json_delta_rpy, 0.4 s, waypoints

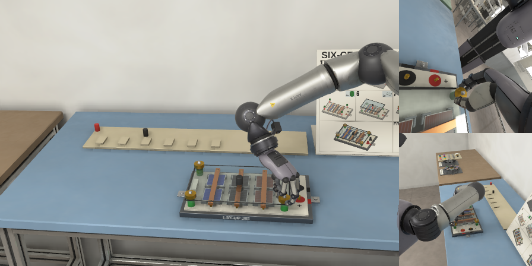R 417 -32 54, -3 0 -100, -100 5 3, 18, tips 11 22 104, 20 52 105, 4 54 105, -9 35 47. Base. Camera -166 706 694, 68 -57 -45, -66 -75 -5

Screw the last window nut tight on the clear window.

{"arm": {"position": {"x": 0.1, "y": 0.3, "z": -0.7}, "rotation": {"roll": 0.1, "pitch": 0.1, "yaw": -6.6}, "grip": 0.04, "thumb": {"thumb_x": 4.9, "thumb_y": 32.0, "thumb_z": -13.9}, "index": {"index_x": -2.3, "index_y": -15.7, "index_z": -6.1}, "middle": {"middle_x": 0.9, "middle_y": -16.4, "middle_z": -7.3}, "ring": {"ring_x": 0.0, "ring_y": 0.0, "ring_z": -0.1}}}
